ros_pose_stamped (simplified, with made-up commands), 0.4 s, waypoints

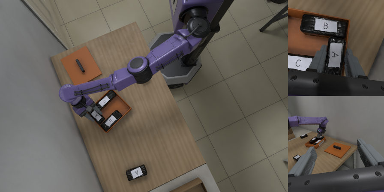R 498 -144 292, 45 89 -9, 89 -45 2, 94. L 578 520 65, -35 45 -82, 79 61 0, 42. Base. Camera 345 643 1118, -3 -18 -98, -99 12 0
right_pose: {position: {x: 0.4977, y: -0.1439, z: 0.2922}, orientation: {x: -0.626, y: -0.392, z: -0.578, w: 0.348}}
right_gripper: {position: 0.0940}
left_pose: {position: {x: 0.5781, y: 0.5197, z: 0.0652}, orientation: {x: -0.422, y: -0.855, z: -0.131, w: 0.271}}
left_gripper: {position: 0.0423}
base: {forward: 0.0000, left: 0.0000, turn_left: 0.000}

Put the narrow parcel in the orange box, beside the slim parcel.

right_pose: {position: {x: 0.4975, y: -0.1441, z: 0.2922}, orientation: {x: -0.626, y: -0.393, z: -0.578, w: 0.348}}
left_pose: {position: {x: 0.5792, y: 0.5196, z: 0.0620}, orientation: {x: -0.422, y: -0.855, z: -0.131, w: 0.270}}
left_gripper: {position: 0.0364}
base: {forward: -0.0001, left: 0.0000, turn_left: -0.001}
